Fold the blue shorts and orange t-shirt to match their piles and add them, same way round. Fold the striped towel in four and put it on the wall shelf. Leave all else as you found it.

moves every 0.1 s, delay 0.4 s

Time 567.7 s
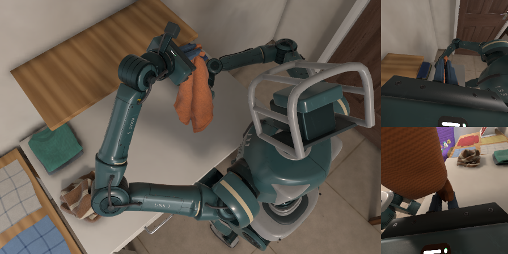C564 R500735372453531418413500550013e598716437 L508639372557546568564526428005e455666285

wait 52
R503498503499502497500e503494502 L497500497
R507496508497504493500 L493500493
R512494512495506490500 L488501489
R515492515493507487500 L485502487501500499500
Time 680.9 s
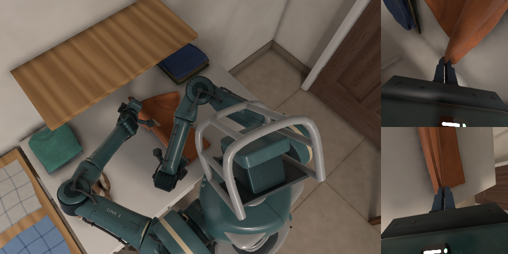C564 R495760338523578558560442554004e510681365 L442752399490560579441561447005e422696288

R493509493e495512493 L491511491500500499500
R493509493e496518497 L491512491500500499500
R492509493499500501500e498524502 L491512492500500499500
R492508494e499524502 L491512492500501499500
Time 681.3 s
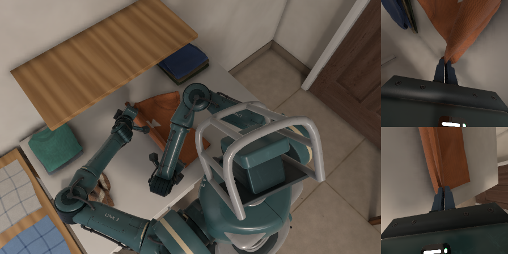C564 R492763335524578558560441554004e507684361 L438757395493559580442563448005e420699283

R493508494499500501500e499522501 L491512491
R494509494499500502500e500521500 L491512491500500499500
R494509494498500502500e500519499 L491512492499500499500
R494509494498500502500e501516500 L491513492
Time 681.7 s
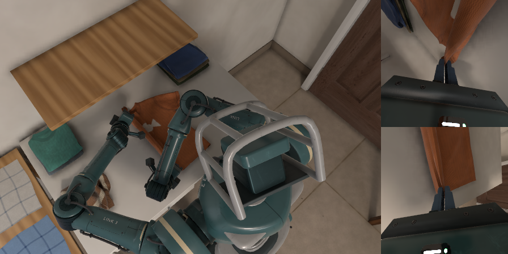C564 R489767332523578558561442554004e506693361 L434762391494559580443564448005e419701279

R494508494498500503500e500512498 L491511493500501500500
R495507495498500503500 L493510493
R496505497498500502500 L495507495499500500500
L497504498
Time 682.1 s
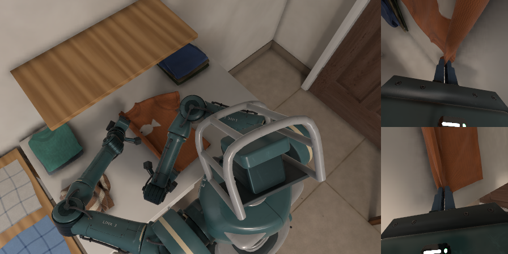C564 R486770329522580556562444555004e506701361 L430767388496560580444564448005e419703276

L499501500
R500500500
hold
hold
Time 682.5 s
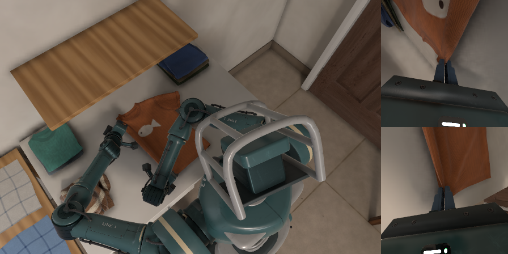C564 R484773327519582554564448557004e506703361 L427771385496561579443564448005e418704275

L500499500
R500499500499500501509 L500499500500500500508
R500498500 L500498499
R499497500499500501511 L499497499499501501514
R499497499499500501500 L499497499
R500497499499500501504 L500497499499500501505
R500498500499500501500 L500498499
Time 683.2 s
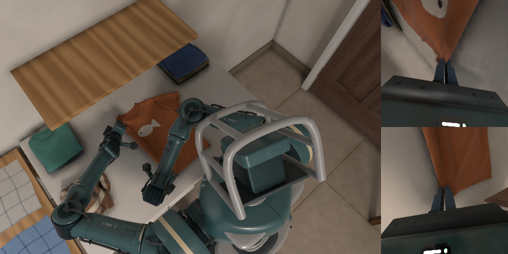C564 R484773327518583553564449557014e506703361 L427771385496561579443564448012e418703275

R500498500 L499498500499500501500
hold
hold
L500500499
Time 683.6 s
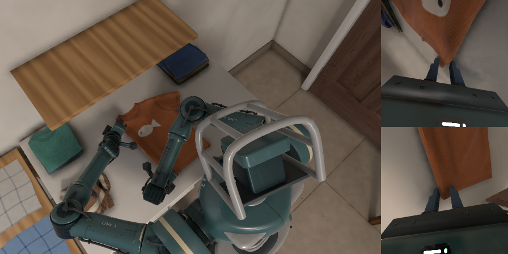C564 R484772327517584552565451558026e507702362 L427769385496562578442562448027e418701275

hold
hold
hold
R500496499498499503503 L500496498498500502503
R500491498495499505508 L499490494495500505507
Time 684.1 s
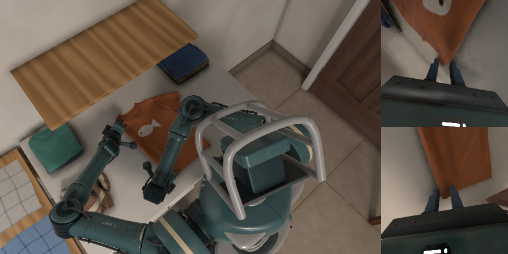C564 R484771327517584552565451558026e507702362 L426769385495562578441562447027e418700276

R500486498493500507500 L499484490492501507500
R500483499492500509500 L498483486490501508500
R501484501492500510500 L498484482490501508500e501476495
R503486504493500509504 L500487479490501507504e500484491
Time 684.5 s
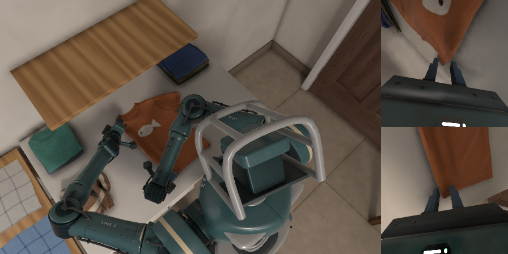C564 R484769327513586549566456560034e508701365 L426767383493565576439558445034e418697276

R508488514493500508500 L501489476490501506500e500485489
R515489524493499509500 L502490474490502505500e499487485
R520490534493499509500 L504491471490502504500
R523490540494500508500 L505491468490501503500e499490481
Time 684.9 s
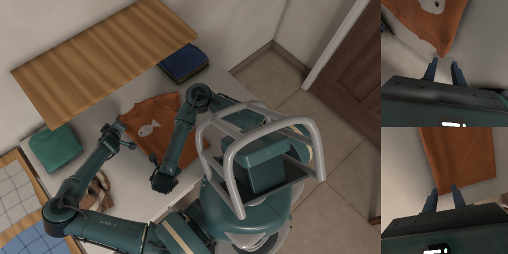C564 R484762327501592539572472564038e512698374 L426760376486574566433542439038e419686274

R523491544495500508500 L506492467490501503500
R522492544496500508503 L508493468491502502503
R517494542498500506500 L511496469491501502500
R511495539499500504500 L514497470491501502500e499502485
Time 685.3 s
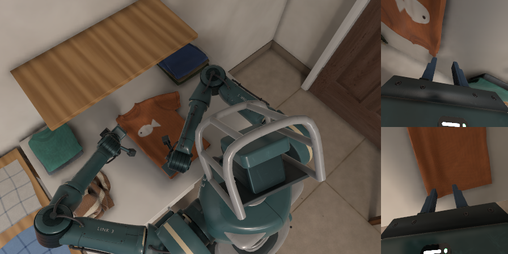C564 R492758341488595529574489567038e528694393 L427756363482582555429528436038e418680267

R501497534501500503500 L517499473492501501500
R493499530502500503500 L521500476492500501500
R485500531504501503500e515496505 L526501477492500501500
R481500534504501503500e511496503 L531501478492501501500
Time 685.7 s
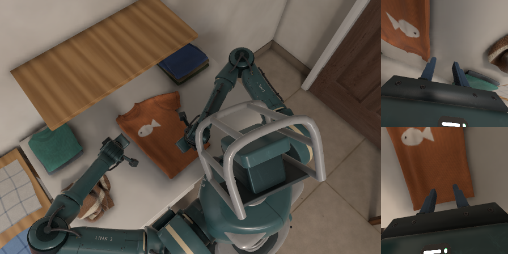C564 R500755359478594525574499567041e553693407 L432754349480588544427516434041e418678259

R476499537505500504500e508498502 L533501480492500500500
R473499538505500505500 L535501482492500500500
R473500537505500505500 L535502485493500500500
R473500534505500504500 L535503487495500499500
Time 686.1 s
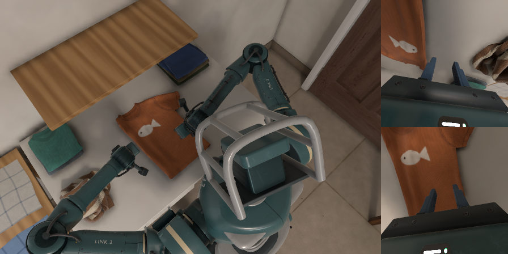C564 R494755373474592529574500567041e561692409 L443754338479592533426507433041e419677259

R474500528504500504500 L533502491497500499500
R473500522504500504500e489499497 L532503495498500499500
R470501516504500504500 L534504500498500498500e510497533
R465502510504500503500 L535505503
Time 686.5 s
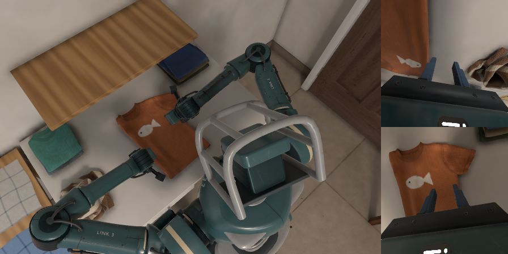C564 R483755389468588536574500567041e562693409 L458755332479595524426501433041e420674269

R462504504503500503500 L537506507
R459504500503500503500 L538507509499500499500
R455504495503500504500 L539507513
R455504492503500503500 L538508515
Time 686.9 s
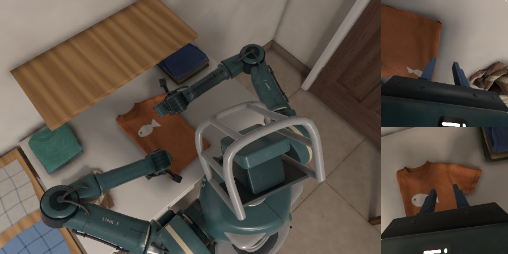C564 R469755397464584541574500567041e555693407 L473756331480596522426500433041e425673283

R462503491503500502500 L532508515
R473503492502499502500e477503485 L523505512
R486502495 L512503506500501499500
R495500498500500501500
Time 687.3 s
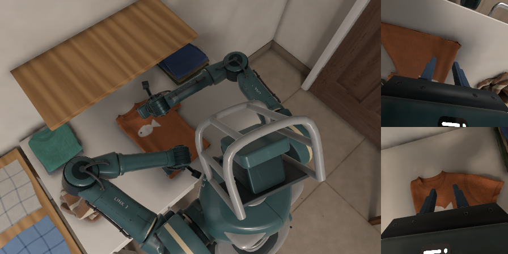C564 R451758396460580545574500567041e539697400 L489760336481596521426500433041e435676303

hold
hold
B500499500
B500495500
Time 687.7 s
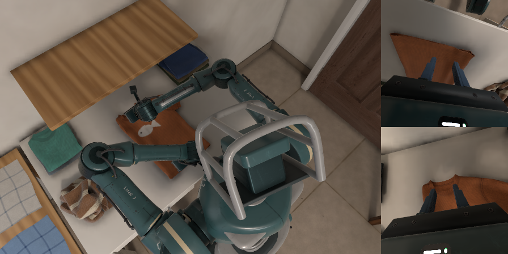C564 R443758393459579546574500567041e533698396 L496761339482596521426500433041e439678309

B500488500
B500480500
B500474499
B500471499
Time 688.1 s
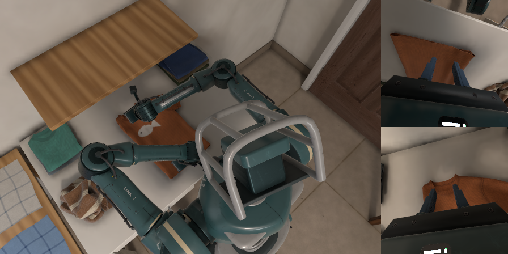C564 R443758394459579546574500567041e534698397 L496761339482596521425500433041e440678310

B500470499
B500473500
B500478500
B500486500
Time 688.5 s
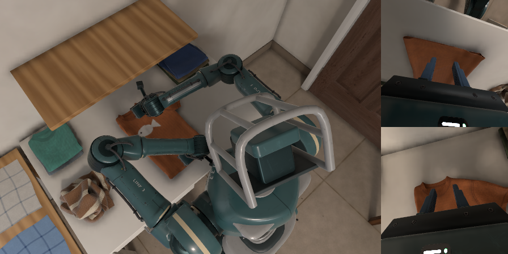C564 R451758401459579546574500567041e542698404 L504761346482596521425500433041e447678317

B500494499
hold
hold
hold
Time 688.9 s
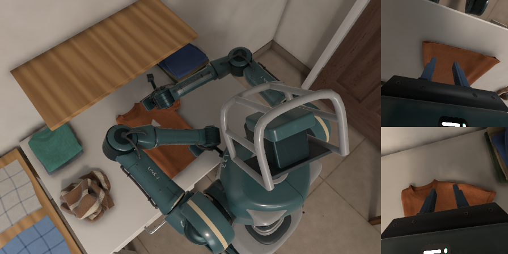C564 R459758408459579546574500567041e549698410 L511761353482596521425500433041e455678323

hold
R499504500 L500502500
R498508500 L500505500
R497512501 L499509500
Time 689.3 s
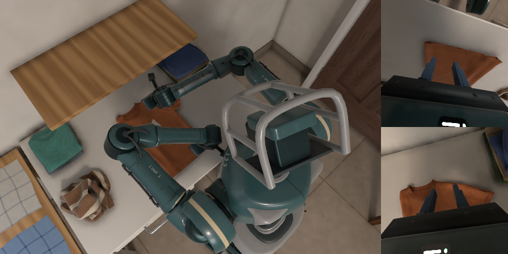C564 R459758408459579546574500567041e549698410 L511761353482596521425500434041e455678324

R496515501 L499512499
R496517501 L499513499500499500500
R496517502 L499513500
R497517502 L499513501
R496516502 L500513501
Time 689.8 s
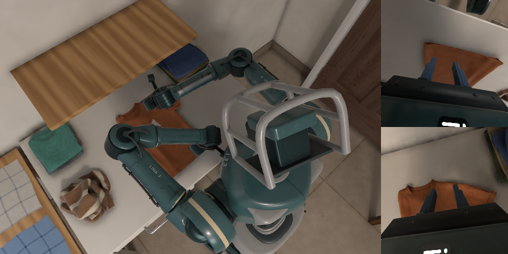C564 R458762408459579546575500567041e548701409 L511764353482596521425500434041e455680324

R497513502 L500511500
R498509501 L500507500
L500503500
R500502500 L500501500
